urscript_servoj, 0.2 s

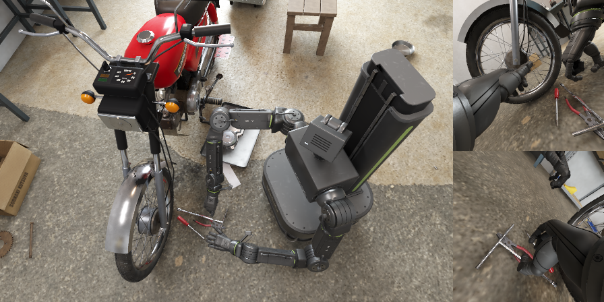R joints 98 25 -142 97 39 -9 64, 505 -68 122, 0 0 -100, 57 82 0, 15, tips 14 20 90, 14 58 91, 5 37 62, -8 34 56, -18 32 50. L joints 10 21 -18 105 50 -42 -16, 537 83 180, 33 -43 -84, -73 45 -52, 0, tips 54 -81 67, 19 -68 88, 4 -71 94, -11 -66 89, -27 -58 76. Torso joints 36. Base. Camera 477 394 1551, -8 -47 -88, -95 30 -7
servoj([1.7188, 0.4335, -2.4706, 1.6954, 0.6789, -0.1578, 1.1136]) # right
rq_move(209) # right
set_thumb([0.014, 0.020, 0.090]) # right
set_index([0.014, 0.058, 0.091]) # right
set_middle([0.005, 0.037, 0.062]) # right
set_ring([-0.008, 0.034, 0.056]) # right
set_little([-0.018, 0.032, 0.050]) # right
servoj([0.1729, 0.3699, -0.3112, 1.8408, 0.8736, -0.7387, -0.2770]) # left
rq_move(255) # left
set_thumb([0.054, -0.081, 0.067]) # left
set_index([0.019, -0.068, 0.088]) # left
set_middle([0.004, -0.071, 0.094]) # left
set_ring([-0.011, -0.066, 0.089]) # left
set_little([-0.027, -0.058, 0.076]) # left
set_torso([0.036])
set_base([0.000, 0.000, 0.0000])

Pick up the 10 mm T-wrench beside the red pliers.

servoj([1.7014, 0.4240, -2.4702, 1.6679, 0.6775, -0.1461, 1.1118]) # right
rq_move(210) # right
set_thumb([0.014, 0.021, 0.090]) # right
set_index([0.014, 0.057, 0.091]) # right
set_ring([-0.008, 0.034, 0.055]) # right
servoj([0.1732, 0.3697, -0.3112, 1.8408, 0.8727, -0.7396, -0.2763]) # left
set_thumb([0.055, -0.080, 0.067]) # left
set_index([0.019, -0.068, 0.089]) # left
set_ring([-0.011, -0.067, 0.089]) # left
set_little([-0.026, -0.057, 0.076]) # left
